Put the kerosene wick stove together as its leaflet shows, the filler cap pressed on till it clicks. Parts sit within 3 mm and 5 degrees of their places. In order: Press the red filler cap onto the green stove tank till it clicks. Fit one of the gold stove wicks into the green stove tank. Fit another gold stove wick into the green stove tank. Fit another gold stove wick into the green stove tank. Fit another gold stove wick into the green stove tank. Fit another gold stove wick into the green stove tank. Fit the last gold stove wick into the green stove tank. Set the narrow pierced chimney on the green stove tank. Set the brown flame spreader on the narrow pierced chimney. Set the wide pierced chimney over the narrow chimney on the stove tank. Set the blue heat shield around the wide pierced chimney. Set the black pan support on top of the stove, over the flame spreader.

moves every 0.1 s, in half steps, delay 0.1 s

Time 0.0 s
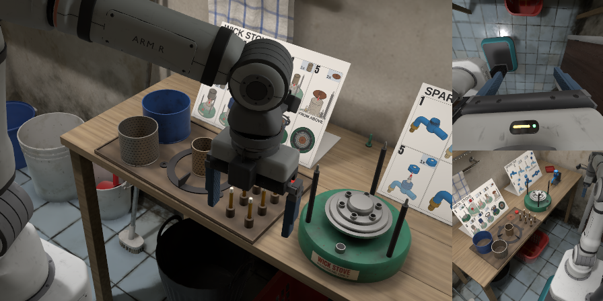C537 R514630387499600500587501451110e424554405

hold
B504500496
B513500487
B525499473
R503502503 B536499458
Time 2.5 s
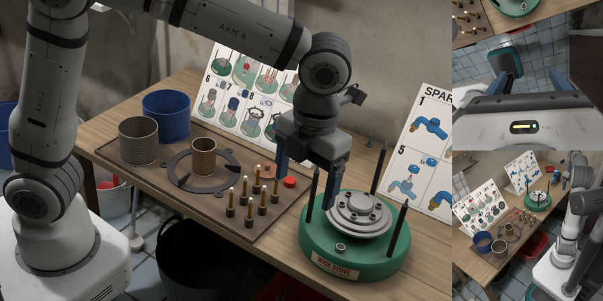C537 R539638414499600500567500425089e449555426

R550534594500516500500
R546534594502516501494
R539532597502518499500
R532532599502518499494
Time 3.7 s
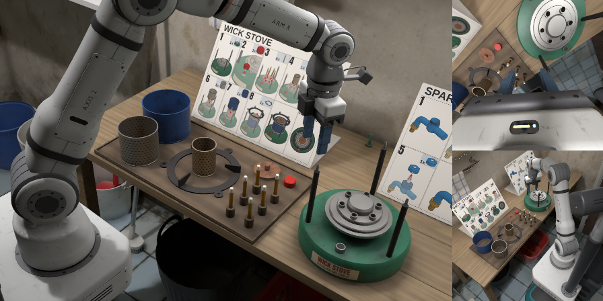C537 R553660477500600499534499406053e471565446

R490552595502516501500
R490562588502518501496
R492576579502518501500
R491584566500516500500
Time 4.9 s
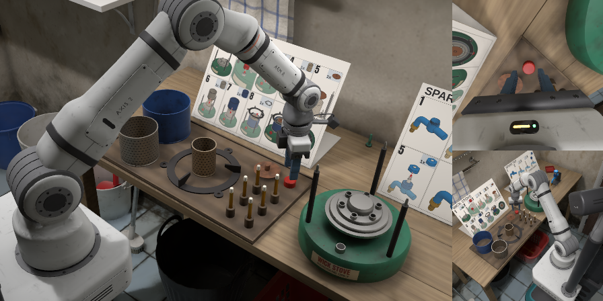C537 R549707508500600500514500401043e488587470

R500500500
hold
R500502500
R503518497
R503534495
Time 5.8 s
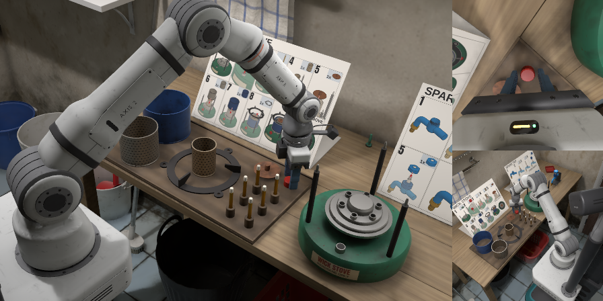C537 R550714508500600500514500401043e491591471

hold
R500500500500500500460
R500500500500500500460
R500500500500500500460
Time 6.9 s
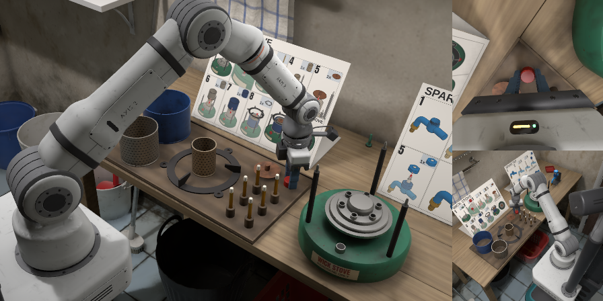C537 R550714508500600500514500401030e492591472

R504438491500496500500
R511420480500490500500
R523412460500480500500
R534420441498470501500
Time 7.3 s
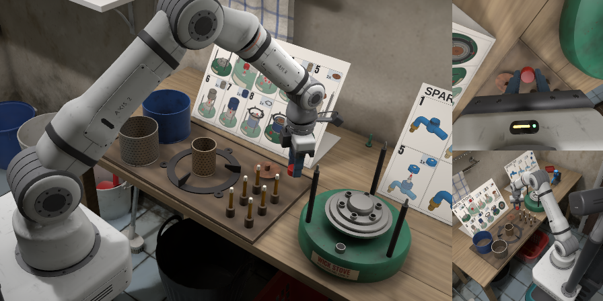C537 R551701505500600500519500402031e488585468

R546436425498464501500
R551452414500464500500
R553460408500464500500
R546464402498462499500
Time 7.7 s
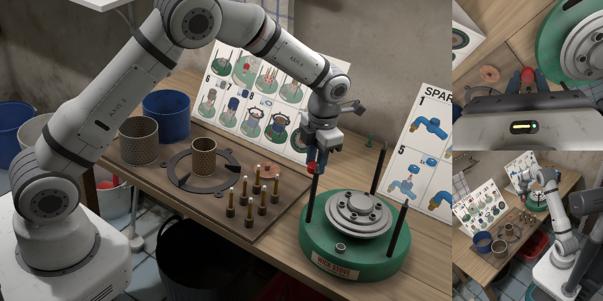C537 R561688489500600501543501410030e488580458

R536468400498462499500
R527468397498464499500
R515470392498464499500
R505476392498464499500
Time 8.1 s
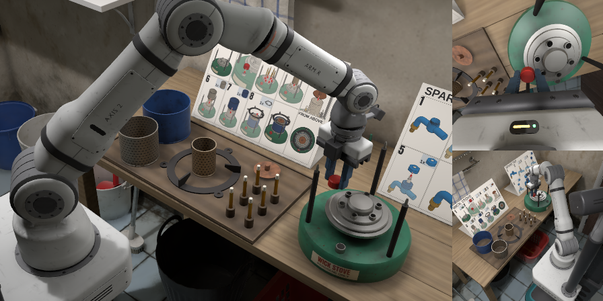C537 R568681468500600500566500425030e489578448

R499494392500464500500
R499518399500466500500
R500554419498480499500
R501576449
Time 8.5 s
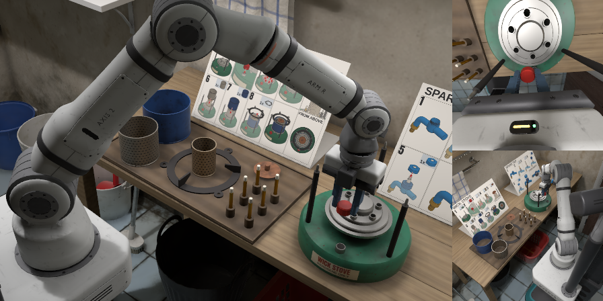C537 R569682446500600500582500443030e488576438

R500574475
R500554492500500500500
R499528498
hold
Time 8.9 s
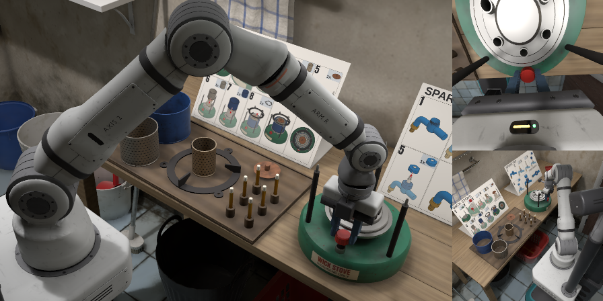C537 R569695441500600500583500444030e494581435

R500500500
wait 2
R501508498
R500516494
R500518494
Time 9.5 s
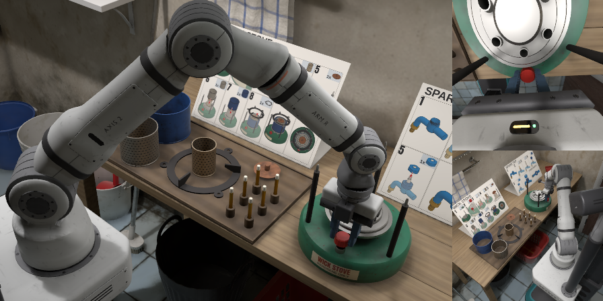C537 R569696441500600500583500444030e494581435

R499516498
R498516499
R500516500
R500516500
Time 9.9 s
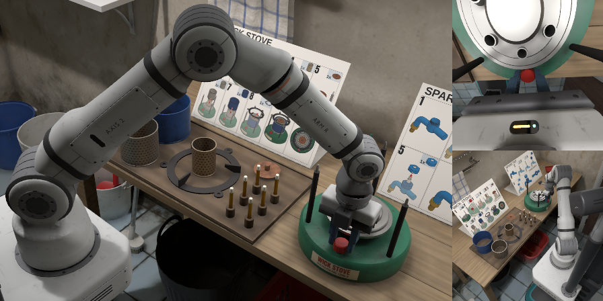C537 R568700440500600500583500444030e496583435

R500516500
R499518502
R499516502
R499512502
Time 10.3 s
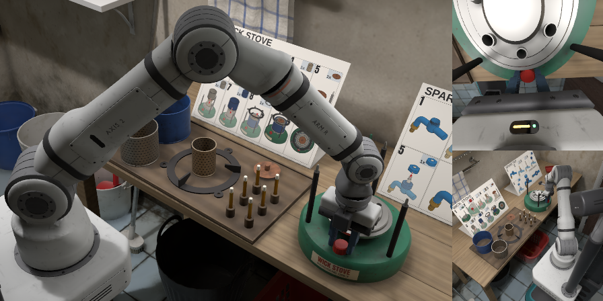C537 R568701440500600500583500444030e496583435

R499506502
R499500502
R499496502
hold
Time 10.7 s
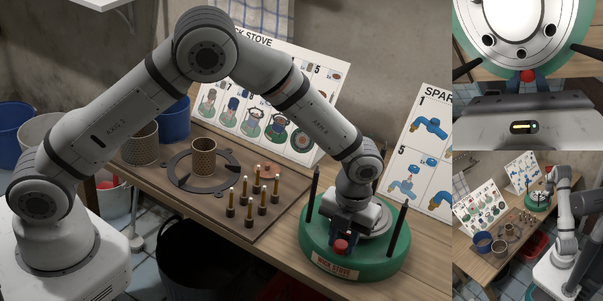C537 R568701440500600500583500444030e496583435

hold
R500500500
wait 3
R500498500500500500513
R499496502
hold
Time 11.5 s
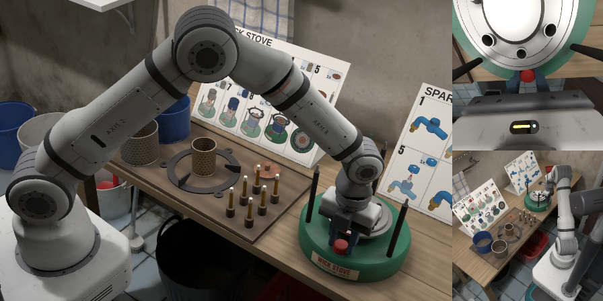C537 R568701440500600500583500444031e496583435

R500496500
hold
hold
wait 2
R500484500
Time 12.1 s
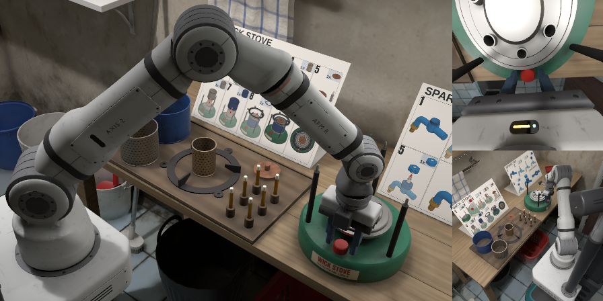C537 R568700440500600500583500444043e496583435

R499464502
R500436508
R499418518500504500500
R502414542500512500500
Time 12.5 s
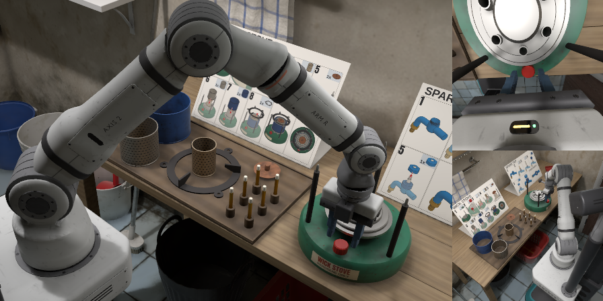C537 R569693441500600500583500444043e493580435

R503426569500520500495
R507452593500524500500
R506478605502524501490
R497500609502524501500
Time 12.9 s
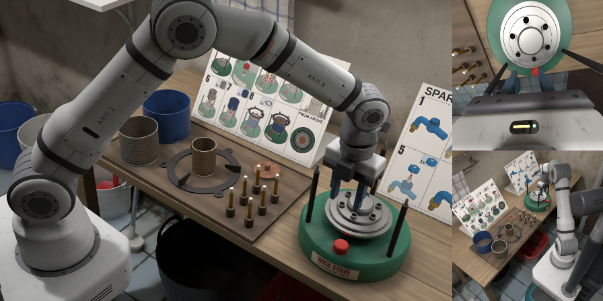C537 R569678454500600499575499434043e488576440

R483510607502526501495
R457512594500526500500
R432512579500526500496
R411512564502524501500
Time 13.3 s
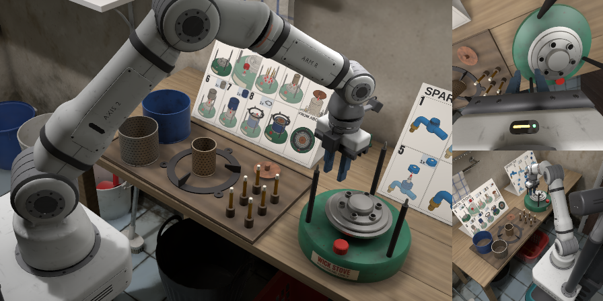C537 R565679476500600499562499421029e487577450

R404514554502524501500
R407522546502520501500
R417532541500516500500
R444540527
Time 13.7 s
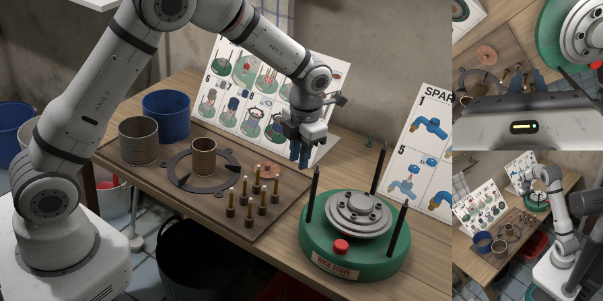C537 R546683488501600500547500412025e477571455

R472540511
R493526502
hold
hold
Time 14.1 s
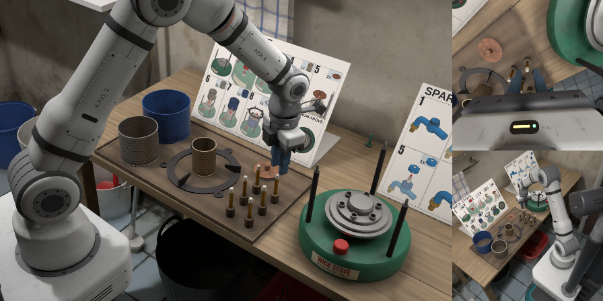C537 R539690491500600499544499410025e475571457

hold
hold
R500500500
R500508500502500501500
R498520499
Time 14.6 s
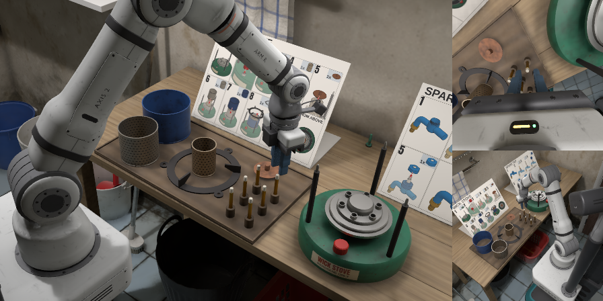C537 R539690491500600500544499410025e475571457

R498530499
R498534499
R498530499
R500520500
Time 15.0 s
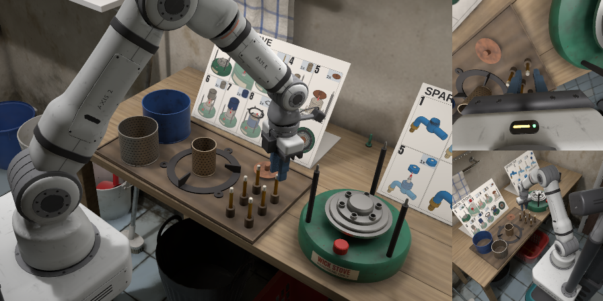C537 R538695491500600500544500410025e478573459

R500510500
hold
hold
R500498500500500500475
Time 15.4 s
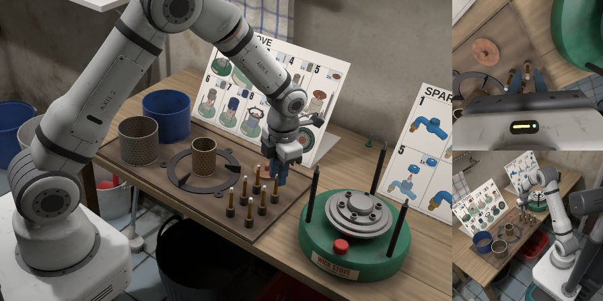C537 R538698491500600500544500410025e479574459

R500500500
hold
hold
hold
hold
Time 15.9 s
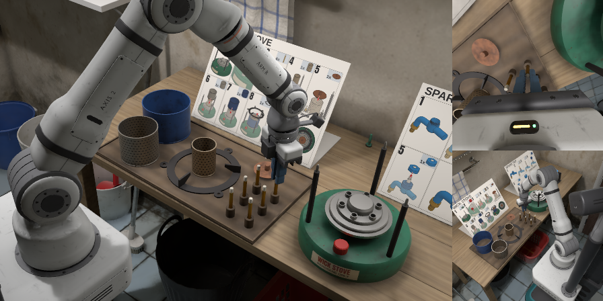C537 R538698491500600500544500410008e479574459

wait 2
R499488498
R499476498
R500460500
R504450501
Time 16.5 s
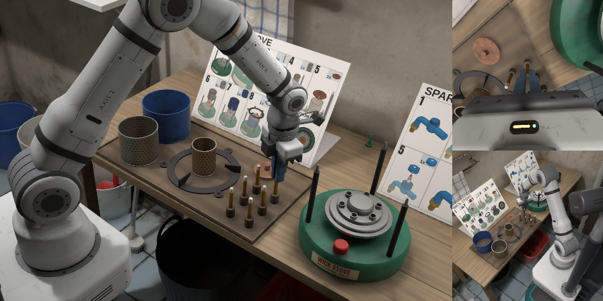C537 R538696491500600500544500410008e478573459

R522440502500502500500
R545436501500504500500
R572444502499508502500
R590456505500510500500
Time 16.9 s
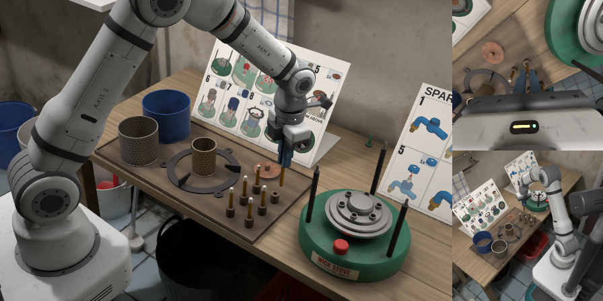C537 R543684491500600500543500410008e476571456

R600464503500510500500
R601466499500508500500
R597466484500508500500
R591466468501510498500
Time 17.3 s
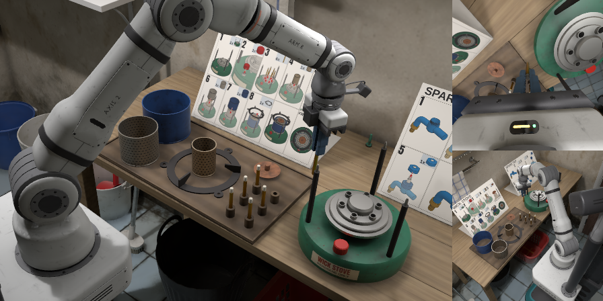C537 R563676492499600500537501407008e486578457

R579464444501510498500
R567464426501510498500
R555466415501510498500
R548470411500510500500
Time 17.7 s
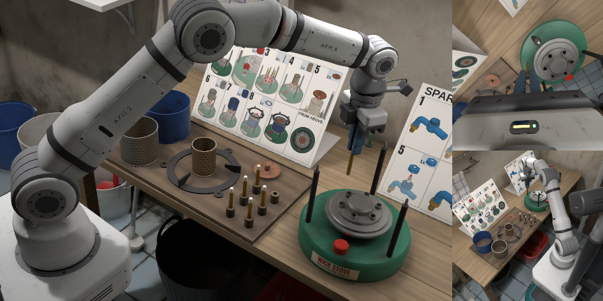C537 R580668482500600501530501405008e494585453

R543482412
R539496419498504499500
R526516447
R512528476
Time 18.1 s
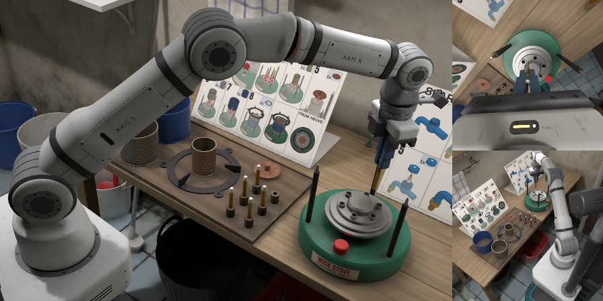C537 R590665464500600501525501403008e500589445

R503524495
hold
hold
hold
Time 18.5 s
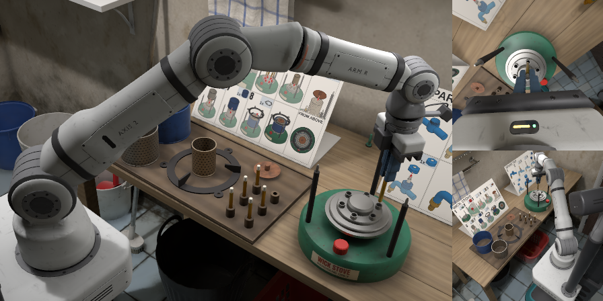C537 R591669460500600500525500403008e501590444

R500506500
R501514498
R501520498
R501522498
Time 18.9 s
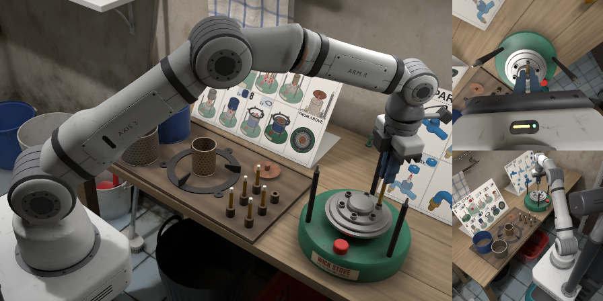C537 R591671460500600500525500403008e502591444

R500532500
R500544500
R500554500
R500554500
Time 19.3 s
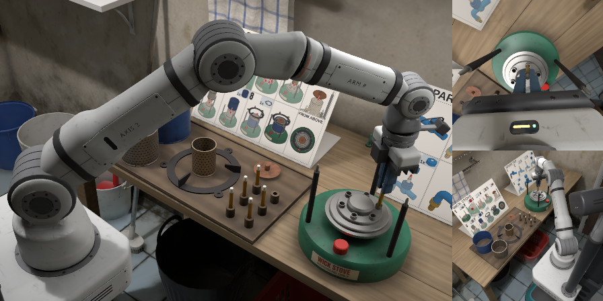C537 R591678460500600500525500403008e503592444

R500540500
R500524500
hold
hold
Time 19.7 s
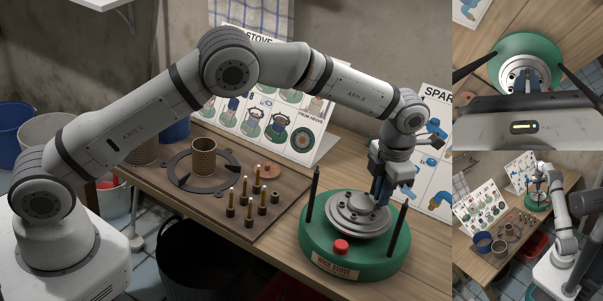C537 R591686460500600500525500403008e505595444

R500504500500502500512
hold
R500502500
R500500500
hold
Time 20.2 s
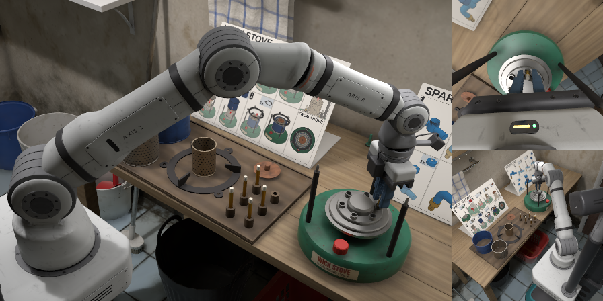C537 R591686460500600500524500403020e505595444

hold
hold
R500476500
R495454503
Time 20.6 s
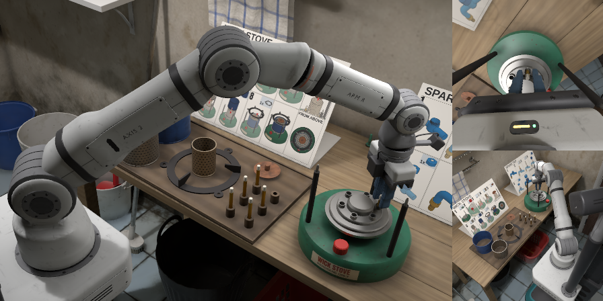C537 R591686460500600500524500403020e505595444

R480446520500498500500
R464454542500496500500
R449474563500492500500
R435494574500490500500
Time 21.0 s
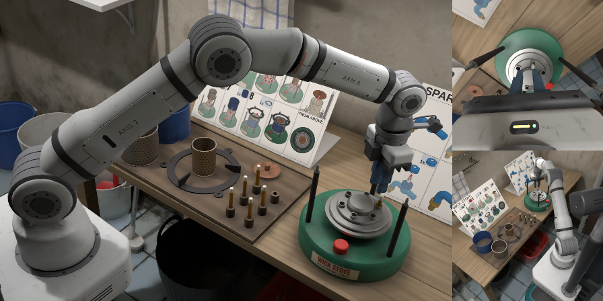C537 R588677465501600500525500403020e500589446

R430508579499490502500
R425510576499492502503
R416512561502492501500
R408512542502490501500
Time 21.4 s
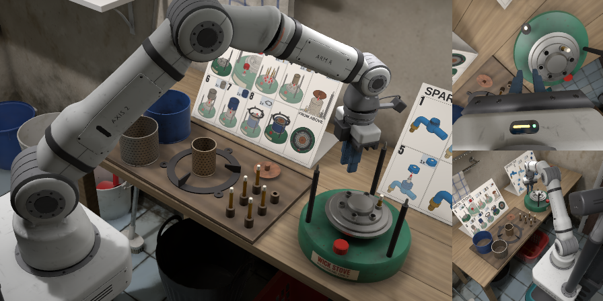C537 R573677480500600500532500405020e492582453

R400512520500490500500
R397512500500490500500
R396510486500490500500
R398512478499490502500
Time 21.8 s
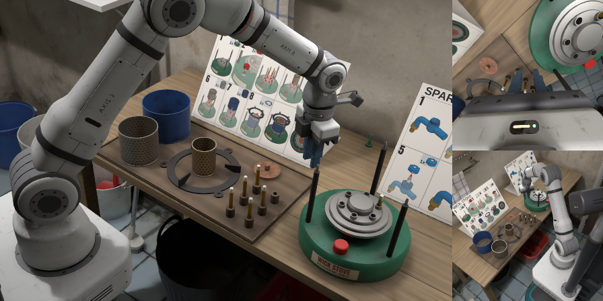C537 R553680485501600500538500408023e479572453

R407524478499492502500
R418534481
R446538486
R475536493
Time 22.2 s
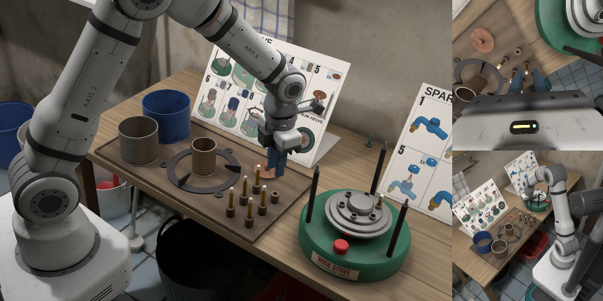C537 R533684481501600500543500410023e468565451

R494524498
R500510500
R500500500500498500500
hold
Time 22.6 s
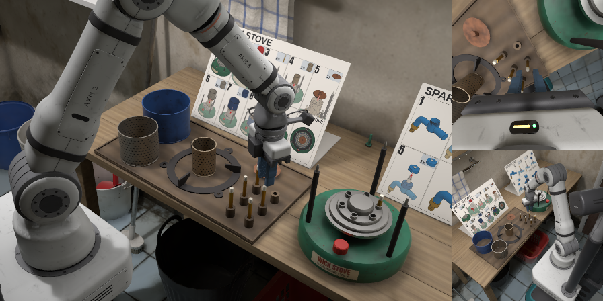C537 R530690480500600500543500410023e469565451

R500500500
R500502500
R500514500
R500526500499500502500
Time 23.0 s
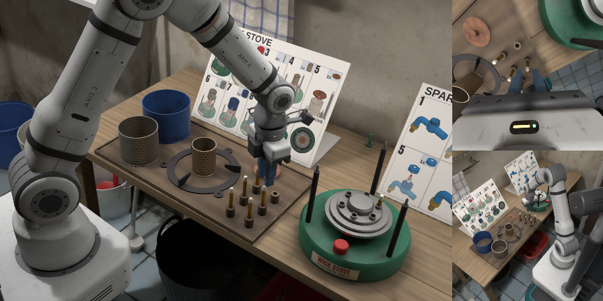C537 R530690480500600500544500410023e469566451

R500534500
R500534500
R498526499
R500516500
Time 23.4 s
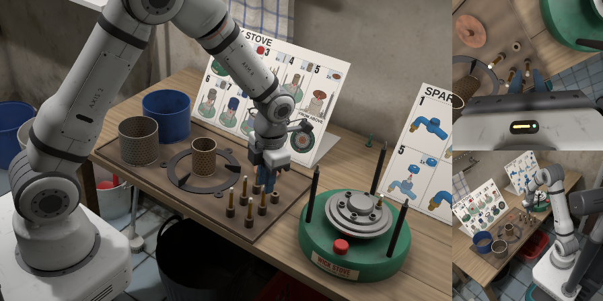C537 R530696480499600500544500410023e473568453

hold
R500502500
R500500500500500500477
hold
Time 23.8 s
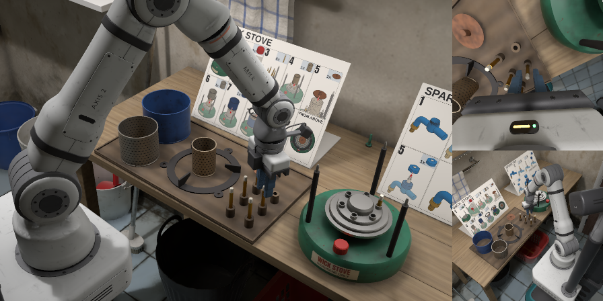C537 R530698480499600500544500410023e475569454

R500500500
hold
hold
hold
